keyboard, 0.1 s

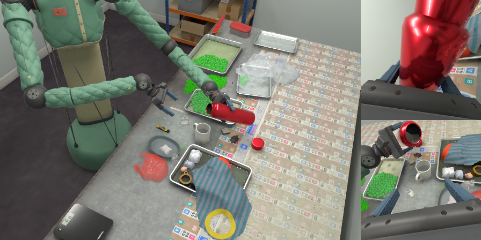R -22 1152 1199, 74 67 -10, -13 0 -99, 110. L 265 1191 1175, 40 9 -91, -45 89 -11, 81. Camera 1376, 1 72 69, 100 -1 0

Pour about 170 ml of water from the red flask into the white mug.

R> a9 f1 s8 l1 L> d2 r4 w1 j2 x10
